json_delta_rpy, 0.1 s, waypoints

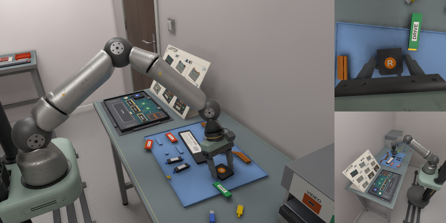R 605 -251 20, 5 -35 -93, -99 -14 0, 70. Base. Camera 166 -793 648, 35 80 -49, 90 -43 -5

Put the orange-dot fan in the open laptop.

{"arm": {"position": {"x": 0.3, "y": 0.4, "z": 0.7}, "rotation": {"roll": 0.1, "pitch": -0.2, "yaw": 0.5}, "grip": 0.44}, "base": {"forward": 0.0, "left": -0.4, "turn_left": 0.0}}
